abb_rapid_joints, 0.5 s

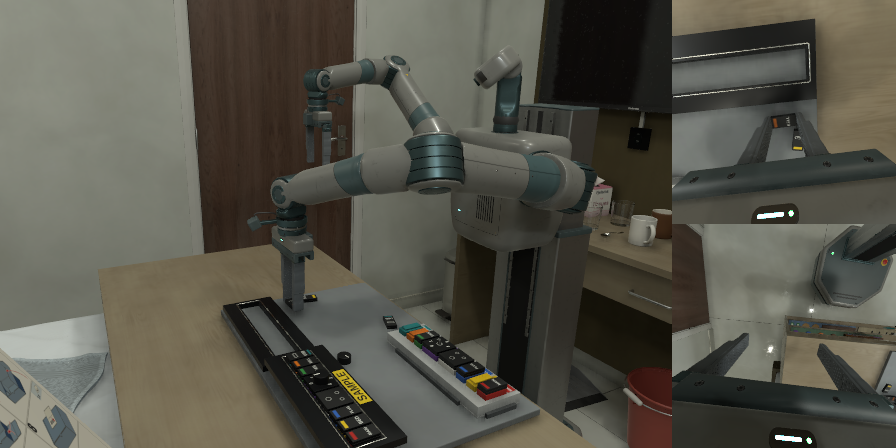R joints 11 125 -3 117 124 -83 21, 383 -502 255, 0 0 -100, 0 100 0, 128. L joints 104 14 -114 83 -73 72 68, 661 35 34, 0 -1 -100, 9 -100 1, 44. Torso joints 582. Base. Camera 1018 1086 545, -39 -88 -28, -92 40 1
T_ROB_R: MoveAbsJ [11.2,124.6,-3.5,117.4,124.5,-82.6,20.6], vmax, fine, tool0;
T_ROB_R: g_MoveTo 128.0;
T_ROB_L: MoveAbsJ [104.3,13.9,-113.8,82.5,-72.7,71.8,67.9], vmax, fine, tool0;
T_ROB_L: g_MoveTo 44.3;
Set_torso [581.7];
Set_base [0.0,0.0,0.0];

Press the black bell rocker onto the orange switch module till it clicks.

T_ROB_R: MoveAbsJ [11.2,124.6,-3.4,117.4,124.5,-82.6,20.6], vmax, fine, tool0;
T_ROB_L: MoveAbsJ [109.9,26.8,-111.9,98.5,-73.8,75.1,43.7], vmax, fine, tool0;
T_ROB_L: g_MoveTo 31.3;
Set_base [0.0,0.1,0.0];
